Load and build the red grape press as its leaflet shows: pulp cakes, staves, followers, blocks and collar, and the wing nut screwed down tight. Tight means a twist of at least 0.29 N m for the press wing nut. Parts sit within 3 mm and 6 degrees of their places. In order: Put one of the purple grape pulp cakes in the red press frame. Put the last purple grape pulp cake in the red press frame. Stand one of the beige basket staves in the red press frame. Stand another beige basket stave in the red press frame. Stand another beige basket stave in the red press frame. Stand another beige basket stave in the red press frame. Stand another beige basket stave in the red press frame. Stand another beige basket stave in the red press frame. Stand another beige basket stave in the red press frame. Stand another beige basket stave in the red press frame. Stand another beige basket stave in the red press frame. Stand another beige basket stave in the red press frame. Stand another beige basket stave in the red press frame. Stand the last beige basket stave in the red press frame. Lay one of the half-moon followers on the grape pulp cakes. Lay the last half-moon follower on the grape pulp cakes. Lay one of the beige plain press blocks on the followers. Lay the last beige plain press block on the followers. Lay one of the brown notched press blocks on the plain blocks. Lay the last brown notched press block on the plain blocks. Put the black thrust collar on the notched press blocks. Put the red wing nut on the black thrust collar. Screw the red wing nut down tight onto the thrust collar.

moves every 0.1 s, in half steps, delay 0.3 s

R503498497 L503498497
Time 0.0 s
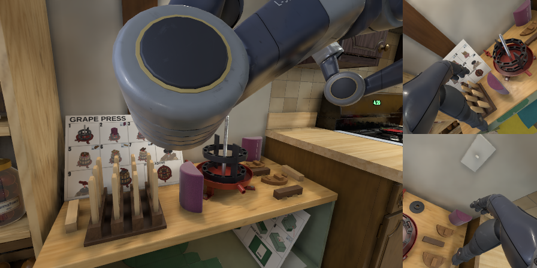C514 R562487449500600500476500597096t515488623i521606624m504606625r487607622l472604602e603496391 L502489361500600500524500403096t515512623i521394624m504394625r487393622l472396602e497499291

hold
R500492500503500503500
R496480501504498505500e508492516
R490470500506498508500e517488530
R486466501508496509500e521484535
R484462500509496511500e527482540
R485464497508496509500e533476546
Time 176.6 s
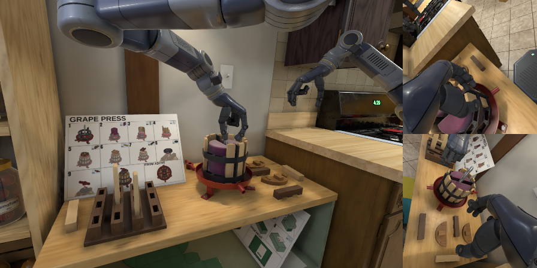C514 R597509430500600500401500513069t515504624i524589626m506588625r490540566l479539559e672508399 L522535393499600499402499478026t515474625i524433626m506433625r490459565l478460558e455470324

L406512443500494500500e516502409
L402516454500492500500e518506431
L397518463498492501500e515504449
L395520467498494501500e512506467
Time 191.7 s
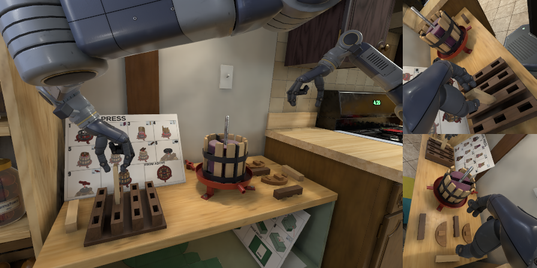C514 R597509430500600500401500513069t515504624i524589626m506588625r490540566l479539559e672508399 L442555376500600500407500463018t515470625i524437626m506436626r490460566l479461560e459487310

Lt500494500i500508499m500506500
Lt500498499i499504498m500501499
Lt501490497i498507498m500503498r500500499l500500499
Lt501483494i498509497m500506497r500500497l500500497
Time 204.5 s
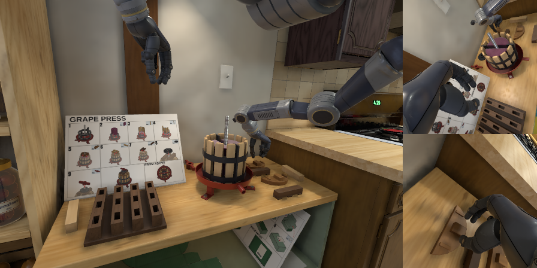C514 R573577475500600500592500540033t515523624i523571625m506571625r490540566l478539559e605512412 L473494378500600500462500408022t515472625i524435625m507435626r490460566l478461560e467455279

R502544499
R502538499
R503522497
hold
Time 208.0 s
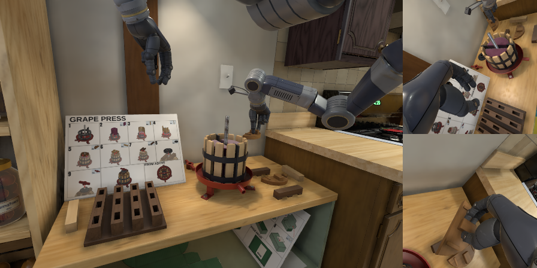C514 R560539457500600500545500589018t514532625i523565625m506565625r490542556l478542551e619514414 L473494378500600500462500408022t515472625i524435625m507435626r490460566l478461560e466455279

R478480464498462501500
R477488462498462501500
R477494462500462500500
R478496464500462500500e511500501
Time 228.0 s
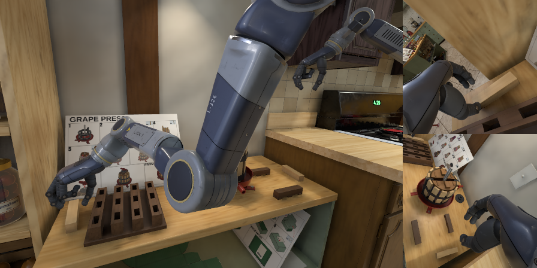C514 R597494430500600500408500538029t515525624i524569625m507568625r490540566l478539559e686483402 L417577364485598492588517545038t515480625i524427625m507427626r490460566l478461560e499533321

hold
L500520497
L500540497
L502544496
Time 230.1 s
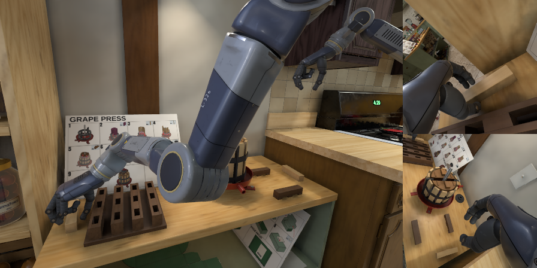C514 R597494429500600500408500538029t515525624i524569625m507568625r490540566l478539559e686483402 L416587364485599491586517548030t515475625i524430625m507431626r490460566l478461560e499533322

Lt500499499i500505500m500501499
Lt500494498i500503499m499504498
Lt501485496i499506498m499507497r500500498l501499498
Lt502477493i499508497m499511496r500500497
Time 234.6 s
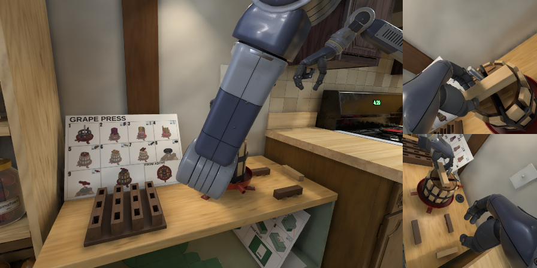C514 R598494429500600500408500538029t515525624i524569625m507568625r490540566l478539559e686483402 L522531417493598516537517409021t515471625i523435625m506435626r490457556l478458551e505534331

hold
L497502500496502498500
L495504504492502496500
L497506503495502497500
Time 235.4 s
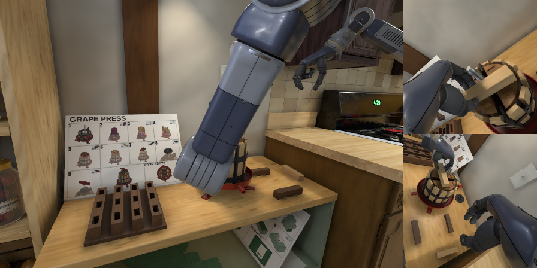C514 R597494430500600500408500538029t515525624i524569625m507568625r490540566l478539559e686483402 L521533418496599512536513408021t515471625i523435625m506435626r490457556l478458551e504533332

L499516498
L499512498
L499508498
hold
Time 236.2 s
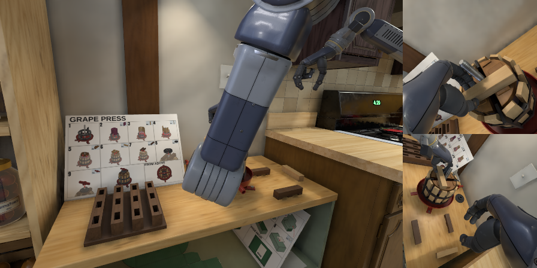C514 R598494429500600500408500538029t515525624i524569625m507568625r490540566l478539559e686483402 L521538418495599512536513408021t515471625i523435625m506435626r490457556l478458551e508535328

R508548509499490496500 Lt500494498i500503499m500503499
R511570514499484496500t500496500 Lt500501500i500499500m500499500
R512584518499482496500 Lt500502500i500498500m500498500
R514592520499480496500e494546474 Lt500503500i500496500m500496500
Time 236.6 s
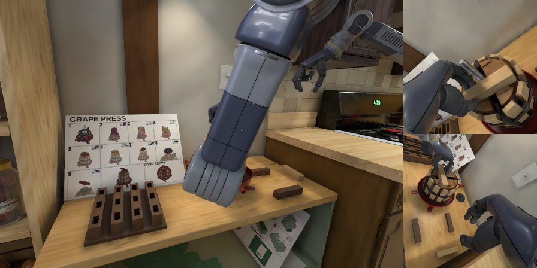C514 R598499431501600499406501535034t515522624i524572625m507572625r490540566l478539559e685486400 L521538418495599512536513408022t514471625i523435625m506435626r490457556l478458551e508535327

R514594520501478494500e494540477 Lt500503500i500495500m500496500
R514596520501478494500e490538482 Lt500504500m500496500r500502503l501502502
R514596520499480493500e489534486 L499496498i500499500r500503504l500501503
R515594521501480494500e487528490 L499476498r500502506l501502506
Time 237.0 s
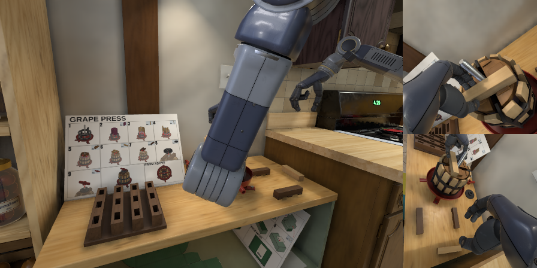C514 R602519435505600499402505520037t515521624i524573625m507573625r490540566l478539559e684497395 L521538418495599512536513408029t514475625i523431625m506431626r490457556l478458551e508535327

R515594521501480494500e486526493 L495454494500502500500t501500500
R515596521501480494500e483524498 L477442478497512500500r500500502l500500503
R514594520502478493500e483520504 L451440460496522498500r500500502l500500502
R512594518502478493500e481518508 L436442447496528498500r500500502l500500502
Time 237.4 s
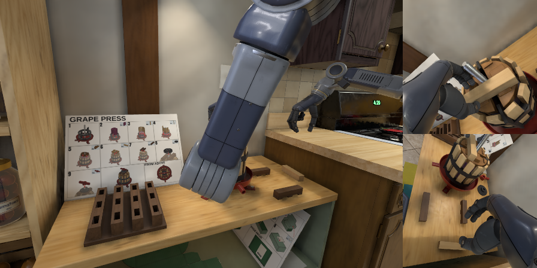C514 R605540441509600499401509505037t515521624i524573625m507573625r490540566l478539559e681504392 L521533417495599512536513408033t514477625i523430625m506429626r490460562l479460556e504534331

R512594518502480493500e478518511 L429444442494530499500
R512590518502480496500e476516512 L428446440494532499500r500500502
R515584519502482496500e476514515 L428446440494534499500r500500502
R511568514502486496500 L428446440494534499500e435462481
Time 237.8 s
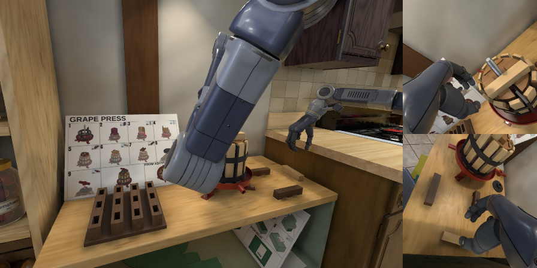C514 R608562446514599501402514489037t515521624i524573625m507573625r490540566l478539559e677508394 L508520407498600510518510402033t515477625i523430625m506429626r490460564l478461559e496530329

R508548509502488496500 L428446440494532499500e421448467
R504524505 L428446440493532501500e414430449
L428446440493532501500e418420435
L430448441493532501500e430414428
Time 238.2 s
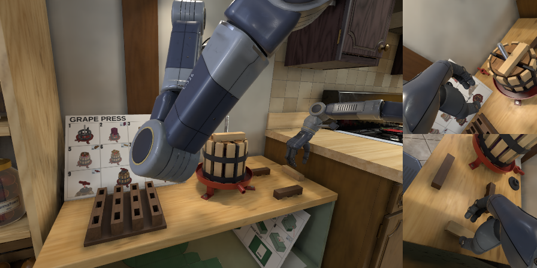C514 R611577449517599503404517477037t515521624i524573625m507573625r490540566l478539559e672510397 L493509395500600506492506400033t515477625i523430625m506429626r490460566l478460559e482522323

L436452444494530499500e444414429
L449460457496524498500e463428442
L465470470497516500500e477448462
R502500499 L482484484498508501500e489472480
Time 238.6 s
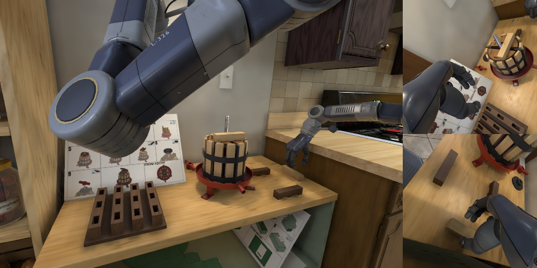C514 R611578449517598504404517477037t515521624i524573625m507573625r490540566l478539559e672511397 L478498382500600502469501405033t515477625i523430625m506429626r490460566l478460559e467505308

hold
hold
hold
hold
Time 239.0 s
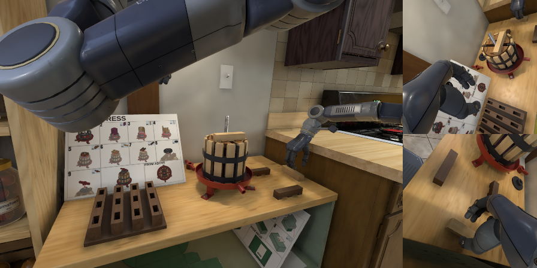C514 R611578449517598504404517477037t515521624i524573625m507573625r490540566l478539559e672511397 L472494378500600501462500408033t515477625i523430625m506429626r490460566l478460559e464497302

hold
L503500497
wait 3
R502518499
R502538499
R502544499
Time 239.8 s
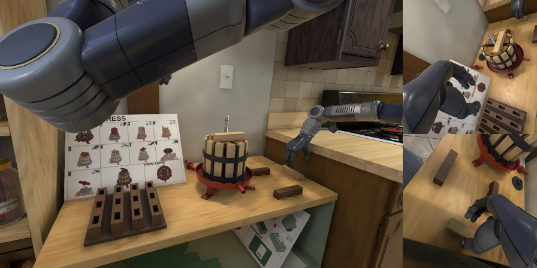C514 R611578449517598504404517477037t515521624i524573625m507573625r490540566l478539559e672511397 L473494378500600500462500408033t515477625i523430625m506429626r490460566l478460559e465498302

R502538499
R502522499
hold
R500500497
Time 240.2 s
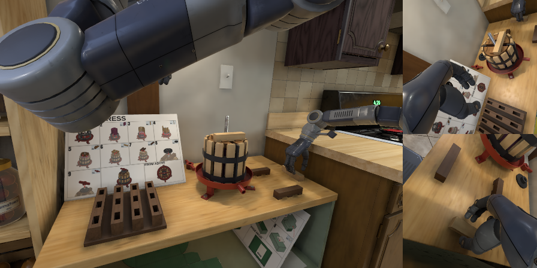C514 R611586449517598504404517477037t515521624i524573625m507573625r490540566l478539559e669514396 L473494378500600500462500408033t515477625i523430625m506429626r490460566l478460559e465498302

hold
hold
hold
Rt500506500i500496500m500495500
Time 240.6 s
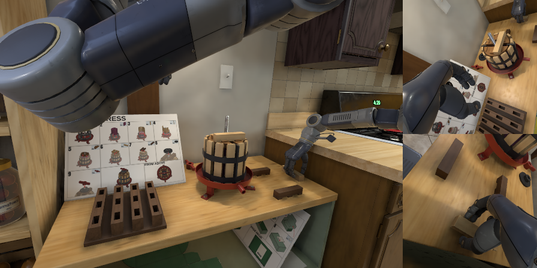C514 R611588449517598504404517477037t515521624i524573625m507573625r490540566l478539559e669514396 L473494378500600500462500408033t515477625i523430625m506429626r490460566l478460559e465498302

hold
Rt500506500i500496500
Rt500505500i500496500m500495500
Rt500505500i500496500m500495500
Ri500496500m500495500
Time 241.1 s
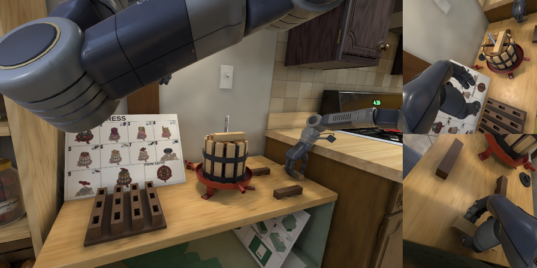C514 R611588449517598504404517477028t515526624i524569625m507569625r490540566l478539559e669514396 L473494378500600500462500408033t515477625i523430625m506429626r490460566l478460559e465498302

Rt500502499i499500500m500499499
Rt501510497i499497499m499496498r500500499l501500499
Rt502518494i499493498m499493497r500500497l501500497
Rt502522493i499490497m499490496
R500486500m500489496r500500497
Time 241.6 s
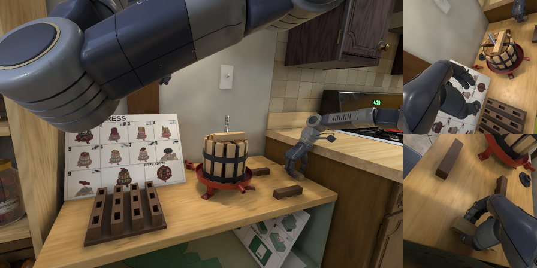C514 R611587449517598504404517477024t515527625i524567625m507566625r490540566l478539559e669514396 L473494378500600500462500408033t515477625i523430625m506429626r490460566l478460559e465498302

R499464498t502519494i499490497r500500497l501500498
R487444497500506500500l501501498e515482506
R468432495500514500500r500500497l500501498e512480511
R445430493500522500500r500500497l500500498
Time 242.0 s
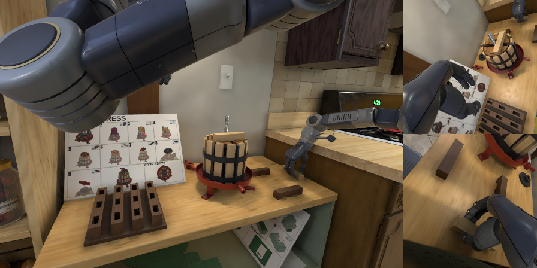C514 R611585449517598504404517477021t515530624i524566625m506566625r490540563l479539556e670513396 L473494378500600500462500408033t515477625i523430625m506429626r490460566l478460559e465498302

R427434490500530500500
R416438489500536500500r500501497l500501498
R413438489500536500500
R414438490500536500500e469490538
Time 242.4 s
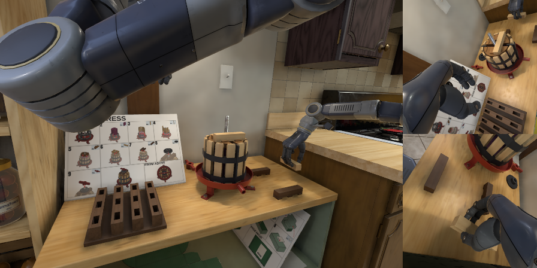C514 R602571448517598502402518489021t515530624i524566625m507566625r490540559l479540554e671510399 L473494378500600500462500408033t515477625i523430625m506429626r490460566l478460559e465498302

R416440489501536502500r499501499l500501499e465486542
R416440489501536502500e457486546 L503498497
R416440489500536500500e447486549
R416440489500536500500r500502499e438482551
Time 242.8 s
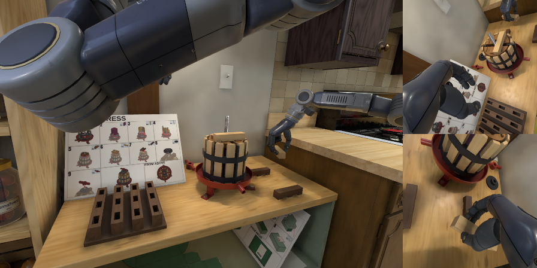C514 R583558446518598497403518516021t515530624i524566625m507566625r490541557l479541552e664508406 L473494378500600500462500408033t515477625i523430625m506429626r490460566l478460559e465498302

R414440490501538502500e430478550
R413438489501538502500e424472549
R415438487500536500500
R416440489500536500500
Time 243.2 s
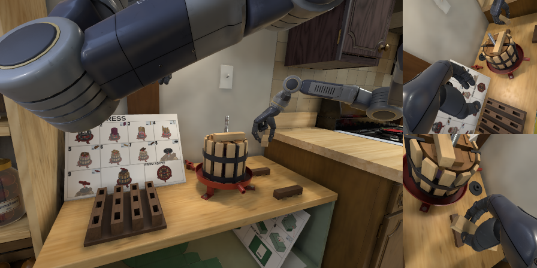C514 R564545444516598493411518541021t515530624i524566625m507566625r490542556l478542551e651504417 L473494378500600500462500408033t515477625i523430625m506429626r490460566l478460559e465498302

R417440491500536500500
R417440488501536502500
R417438488501536502500e402450519
R419440489500536500500e398444511
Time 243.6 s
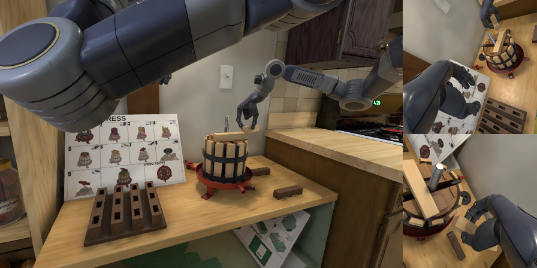C514 R545532442514598489425518564021t515530624i524566625m507566625r490543556l478542551e631497426 L473494378500600500462500408033t515477625i523430625m506429626r490460566l478460559e465498302

R417442491500536500500e395448498
R421464490501534502500e403462486
R430500490501530502500e418476479
R455540486501522502500
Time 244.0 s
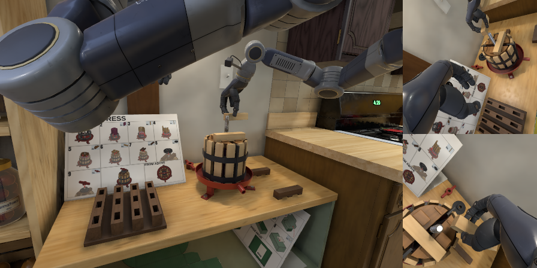C514 R526519440510598485445518582021t515530624i524566625m507566625r490543556l478542551e608486428 L473494378500600500462500408033t515477625i523430625m506429626r490460566l478460559e465498302

R489568478
R513570471
R520546465500500500500
R516522469
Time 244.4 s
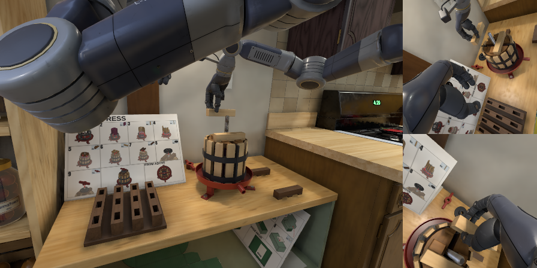C514 R513522437507598484462517591021t515530624i524566625m507566625r490543556l478542551e598486424 L472494378500600500462500407033t515477625i523430625m506429626r490460566l478460559e465498302

hold
R503500495
hold
hold
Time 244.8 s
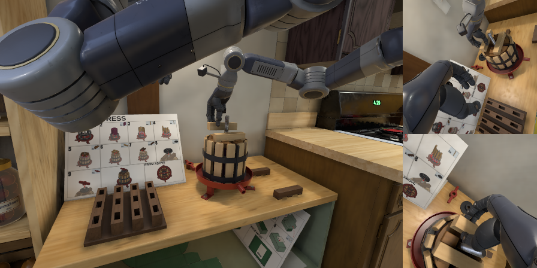C514 R516531431507598484462517591021t515530624i524566625m507566625r490543556l478542551e600492423 L473494378500600500462500408033t515477625i523430625m506429626r490460566l478460559e465498302

hold
hold
R504498499
hold
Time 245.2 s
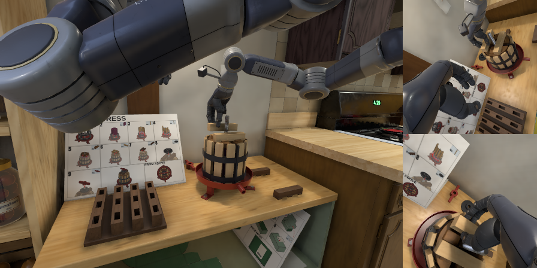C514 R516531431507598484462518591021t515530624i524566625m507566625r490543556l478542551e600492423 L473494378500600500462500408033t515477625i523430625m506429626r490460566l478460559e465498302

hold
R503498500
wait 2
R503502495507500499500
R504504489512500498500
R502506490509500498500
R502508496
